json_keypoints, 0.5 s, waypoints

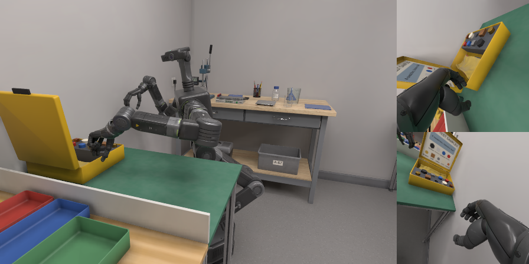R 393 -284 983, 18 20 -96, 83 50 26, 48, tips 15 15 124, 21 78 125, 4 79 125, -13 79 121, -27 81 109. L 478 417 919, 32 5 -95, -63 76 -17, 36, tips 15 -21 124, 24 -72 125, 6 -73 125, -10 -40 66, -21 -39 59. Base. Camera 258 1408 1307, -17 -94 -29, -98 18 2
{"right": {"points": [371.6, -308.6, 1098.3, 364.5, -301.2, 974.0, 420.9, -266.8, 991.6], "thumb": [15.2, 15.1, 124.4], "index": [21.0, 78.5, 125.0], "middle": [3.9, 78.5, 125.4], "ring": [-13.0, 78.7, 121.5], "little": [-27.4, 80.9, 108.8]}, "left": {"points": [439.4, 410.8, 1032.6, 460.3, 438.7, 914.3, 495.7, 395.9, 923.9], "thumb": [14.5, -21.1, 124.2], "index": [23.5, -72.5, 125.4], "middle": [6.3, -72.6, 125.1], "ring": [-9.8, -40.3, 66.2], "little": [-20.9, -39.1, 59.5]}, "base": [0.0, 0.0, 0.000]}

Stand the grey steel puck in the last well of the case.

{"right": {"points": [372.3, -308.2, 1098.2, 365.0, -301.0, 973.8, 421.6, -266.5, 991.3], "thumb": [15.2, 14.9, 124.4], "middle": [3.9, 78.8, 125.4], "ring": [-12.9, 78.0, 121.4], "little": [-27.4, 80.2, 109.6]}, "left": {"points": [499.3, 504.9, 1004.7, 535.5, 532.4, 890.1, 560.4, 482.2, 900.0], "thumb": [14.6, -20.6, 124.2], "index": [23.5, -72.7, 125.3], "middle": [6.3, -72.1, 125.0], "ring": [-9.9, -40.3, 66.5], "little": [-20.6, -39.1, 59.5]}, "base": [-0.1, -0.1, 0.000]}
